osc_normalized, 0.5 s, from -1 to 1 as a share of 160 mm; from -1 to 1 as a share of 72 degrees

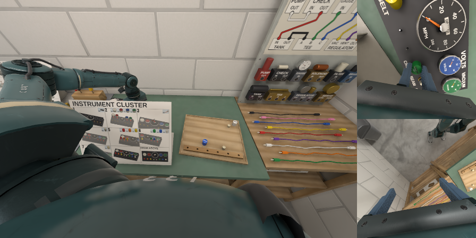R 314 -474 446, 0 0 -100, 0 100 0, 110. L 424 503 76, 0 0 -100, 99 -16 0, 24. Base. Head 31 47. Camera 98 42 578, 58 35 -73, 52 -86 0

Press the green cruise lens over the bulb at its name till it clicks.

[0.000, 0.000, 0.000, 0.000, 0.000, 0.000, -1.00, 0.000, 0.000, 0.000, 0.001, -0.003, 0.000, 0.30, 0.000, 0.000, 0.000, 0.000, 0.000]
